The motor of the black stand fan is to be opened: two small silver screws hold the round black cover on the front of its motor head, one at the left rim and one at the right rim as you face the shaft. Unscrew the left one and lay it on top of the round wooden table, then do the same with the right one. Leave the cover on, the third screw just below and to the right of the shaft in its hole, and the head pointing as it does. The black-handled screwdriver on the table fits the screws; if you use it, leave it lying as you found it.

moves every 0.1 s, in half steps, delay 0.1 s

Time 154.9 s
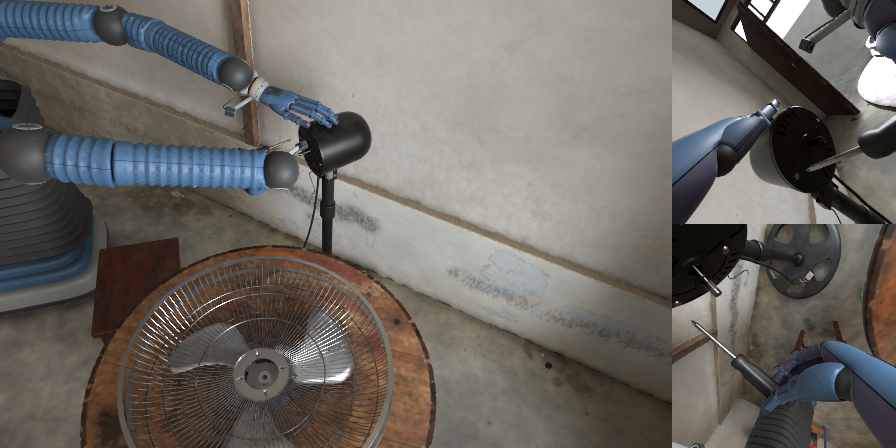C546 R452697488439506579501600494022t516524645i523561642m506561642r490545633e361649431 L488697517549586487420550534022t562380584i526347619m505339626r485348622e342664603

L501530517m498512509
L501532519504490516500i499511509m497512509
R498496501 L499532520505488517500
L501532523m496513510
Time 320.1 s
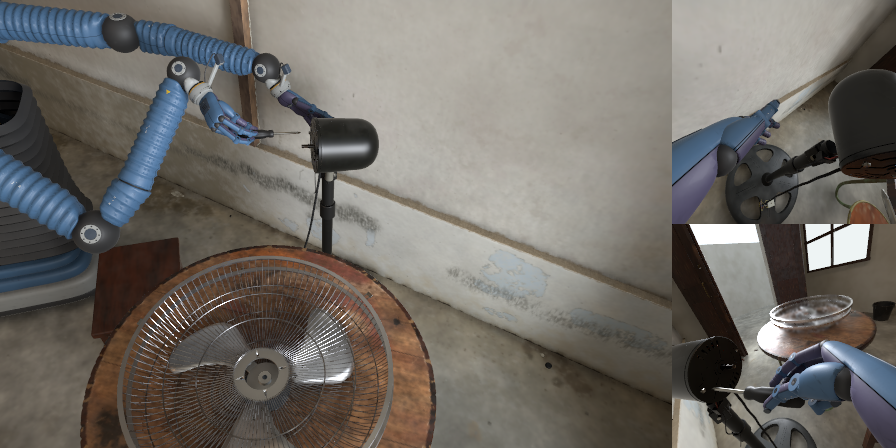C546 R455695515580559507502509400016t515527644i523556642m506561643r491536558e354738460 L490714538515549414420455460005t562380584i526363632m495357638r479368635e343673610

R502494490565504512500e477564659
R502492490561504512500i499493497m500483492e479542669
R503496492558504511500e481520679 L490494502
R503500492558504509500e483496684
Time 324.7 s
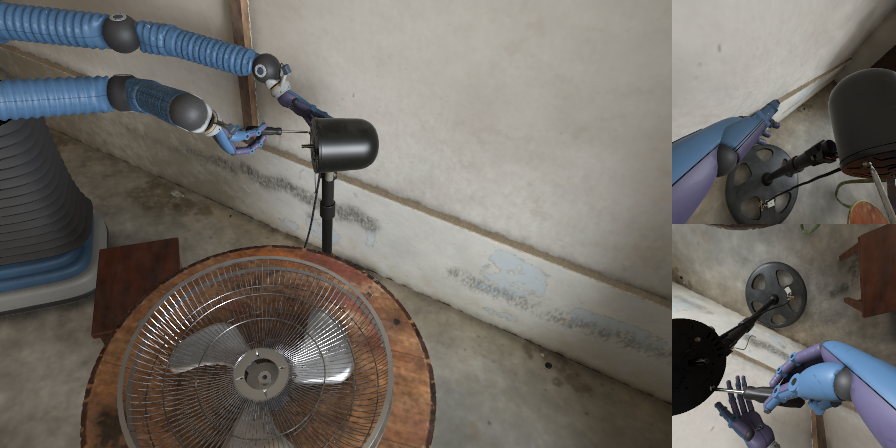C546 R461695515572521567482598488017t514527644i523556642m506562643r491536558e350702569 L490715538515549414420455460005t562380584i526363632m495357638r479368635e343673609

R498492510462500492500i498492497
R500494511460500493500
R499490509460498493500
R499492509460498493500 L492494501
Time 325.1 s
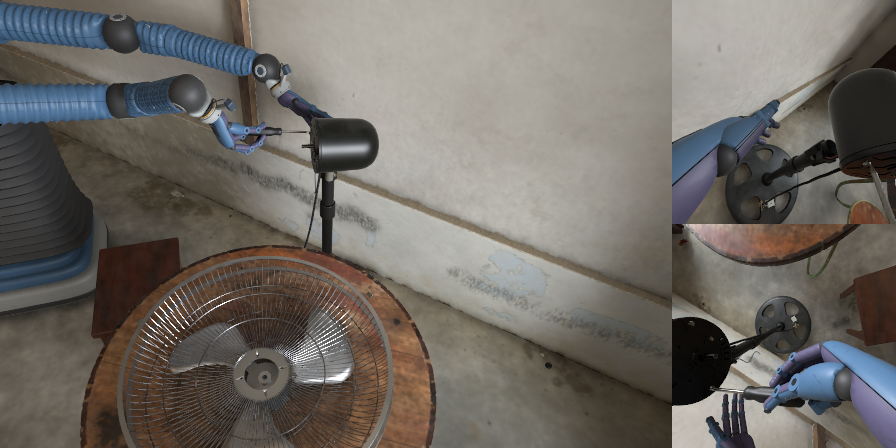C546 R461695515572536559487591461016t514527644i523556642m507562643r491536558e346710570 L490714538515549414420455460005t562380584i526363632m495357638r479368635e343673609

R499494509460498493500
R498494510462498492500
R499494509462498492500
R499496509460498493500
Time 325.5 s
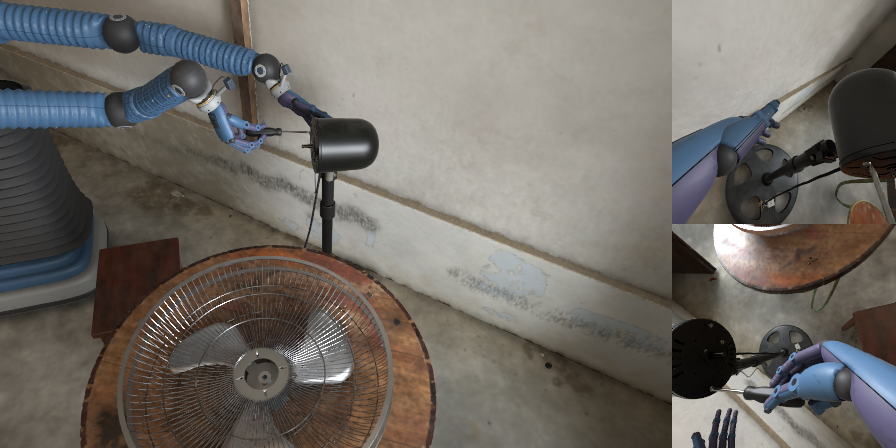C546 R461695516573548548492577436016t514527644i523556642m507562643r491536558e342718570 L490714538515549414420455460005t562380584i526363632m495357638r479368635e343673609

R499498509459498491500t504525498m499482492
R499500509461498490500
R499498509462498492500
R499496509460498493500
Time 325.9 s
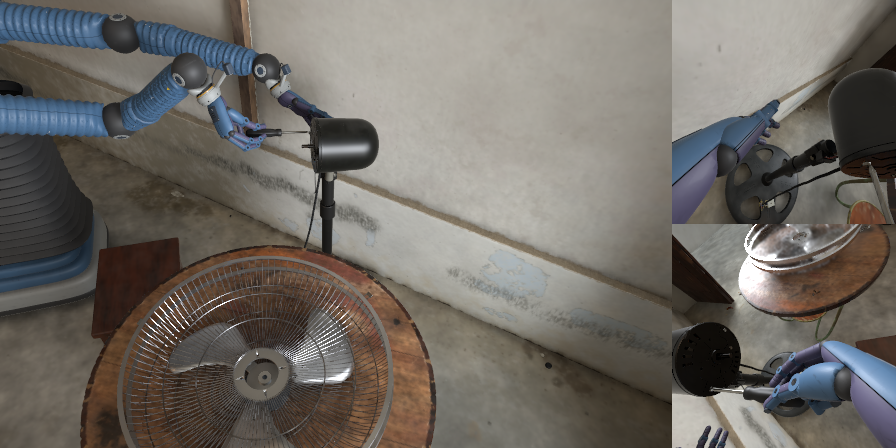C546 R461695516576556534497555417016t514527644i523556642m507562643r491536558e337728569 L489714538515549414420455460005t562380584i526363632m495357638r479368635e343673609

R499498509460498493500
R500498511460500493500
R499498509460500493500
R499502507462498492500
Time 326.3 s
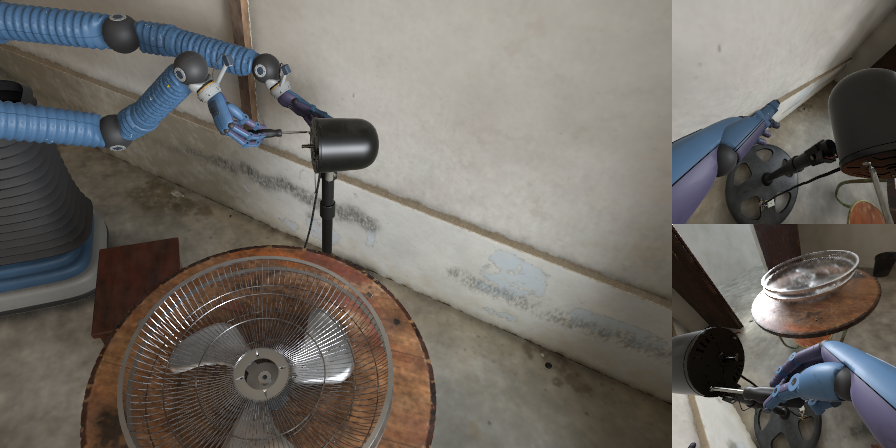C546 R461696517578560518500529404016t515527644i523556642m507562643r491536558e333738566 L489714538515549414420455460005t562380584i526363632m495357638r479368635e343673609

R499504507462498492500
R500500506460498493500
R500500506460498493500
R500502506460498493500
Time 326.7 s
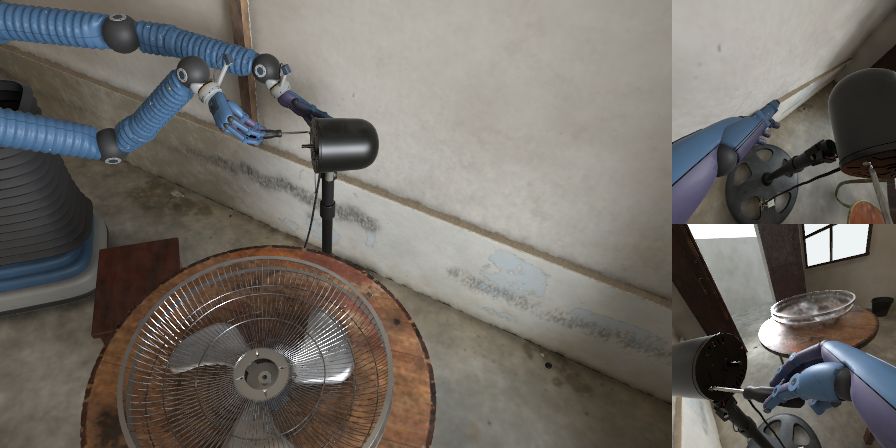C546 R461696517581559502502501400016t515527644i523556642m507562643r491536558e328748561 L490714538515549414420455460005t562380584i526363632m495357638r479368635e343673609

R500504506459498491500
R500504504461498490500
R502504504462498492500
R502502504460498493500
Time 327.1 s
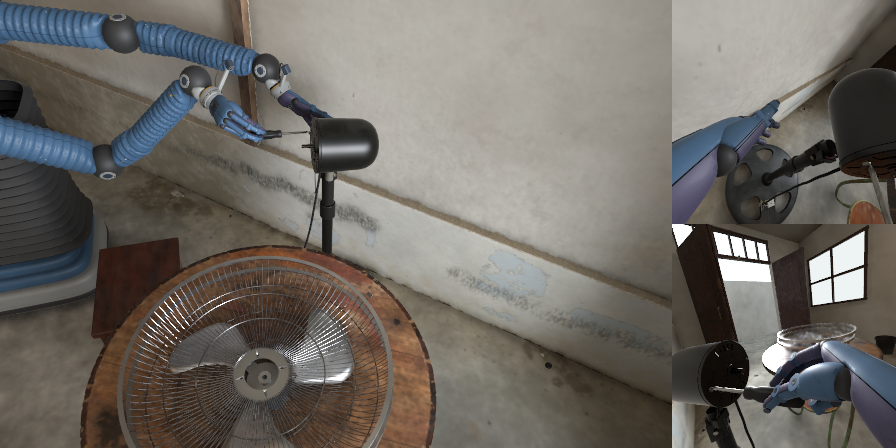C546 R460697517584553487502472404016t515527644i523556642m507561643r491536558e323758552 L489714538515549414420455460005t562380584i526363632m495357638r479368635e343673609

R500502504460498493500
R502504504460498493500
R501502502460498493500
R502504499460496493500
